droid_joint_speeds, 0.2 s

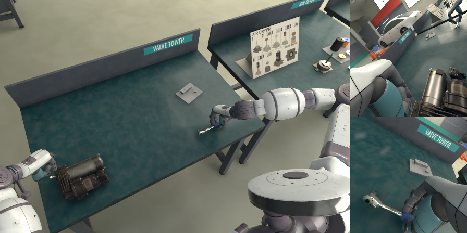R joints 145 69 -116 131 -122 66 -100, 647 -263 40, -6 9 -99, 99 -14 -7, 12, tips 19 42 153, 34 74 155, 8 75 154. L joints 118 68 -70 69 122 -74 -58, 814 538 165, 10 -15 -98, -55 82 -18, 0, tips 30 -55 100, 26 -60 154, 8 -54 93. Torso joints 275. Base. Camera 209 401 1134, 45 -37 -81, -58 -81 5

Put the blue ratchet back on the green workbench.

[-0.01, -0.04, -0.04, 0.01, -0.08, 0.02, 0.27, 1.00, 0.000, 0.000, 0.000, 0.000, 0.000, 0.000, 0.000, 0.000, 0.000, 0.00, 0.00, 0.00, 0.00, 0.00, 0.00, 0.00, 1.00, 0.000, 0.000, 0.000, 0.000, 0.000, 0.000, 0.000, 0.000, 0.000, 0.000, 0.000, 0.000, 0.00]
